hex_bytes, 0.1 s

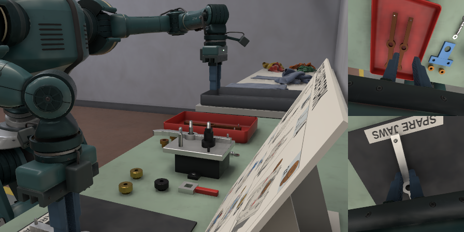R -164 277 417, 0 100 1, 42 -1 91, 14. L 126 141 970, 1 100 -1, -41 0 -91, 27. Base. Camera 294, 0 24 97, 100 2 0

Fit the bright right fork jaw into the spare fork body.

7FF8027B3800800800FEF800800800800800800C01800800800
